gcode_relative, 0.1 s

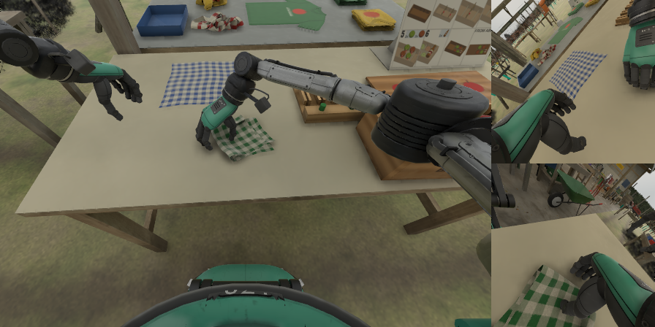R 503 76 18, 1 0 -100, -42 91 -1, 55, tips 15 12 124, 21 82 125, 4 82 125, -13 83 122, -28 84 110. L 527 304 129, -1 0 -100, -95 31 1, 56, tips 15 -11 125, 21 -83 126, 4 -82 126, -12 -83 122, -28 -85 109. Base. Head 0 49. Camera 135 0 452, 55 0 -83, 0 -100 0

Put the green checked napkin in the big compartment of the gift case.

T1 G91 G1 X0.6 Y0.2 Z-1.1
T2 G91 G1 X0.0 Y0.0 Z0.0 A0.0 B0.0 C0.0 S56.3
